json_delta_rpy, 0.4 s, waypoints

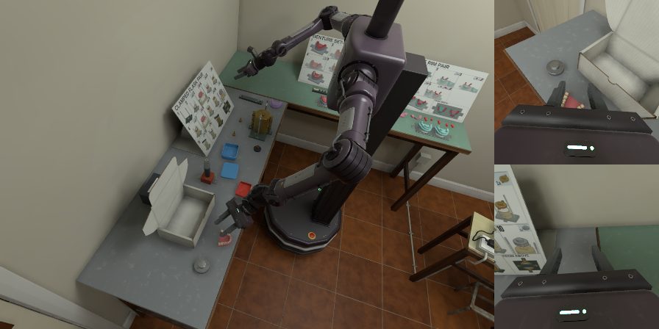R 619 -281 158, 76 4 -64, 5 -100 0, 59. L 383 609 100, 55 53 -64, 69 -72 0, 43. Base. Camera 233 1018 1039, 12 -61 -78, -95 -30 8

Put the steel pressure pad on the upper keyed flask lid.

{"right": {"position": {"x": 0.0, "y": -0.2, "z": 0.0}}, "left": {"position": {"x": -1.7, "y": 77.5, "z": -23.8}, "rotation": {"roll": 0.0, "pitch": 0.0, "yaw": 15.4}}}
